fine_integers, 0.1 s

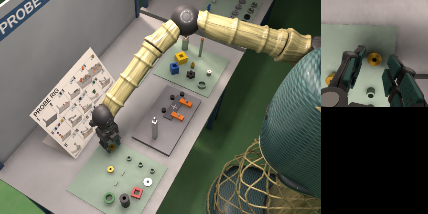R 792 194 51, -1 1 -100, -44 -90 0, 43. Base. Camera 401 727 1281, 16 -53 -83, -95 -31 1
79232,19425,5146,-30556,7109,108,4273,0,0,0

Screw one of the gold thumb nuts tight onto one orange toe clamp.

79251,19398,4831,-30560,7184,161,4272,-9,2,-1
